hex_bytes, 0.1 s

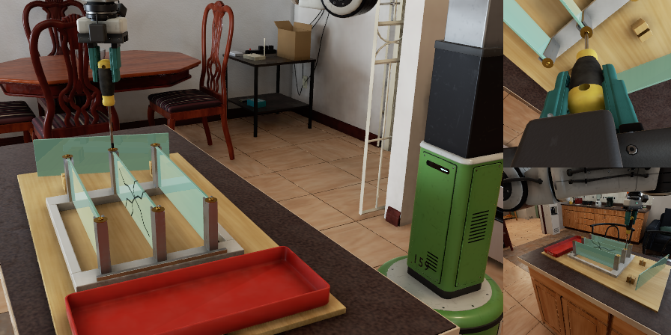R -314 246 1223, 0 100 -1, -100 0 4, 31. Base. Camera 551, 0 35 94, 100 -1 0

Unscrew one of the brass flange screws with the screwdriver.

8048027FF80580055CC47800800800
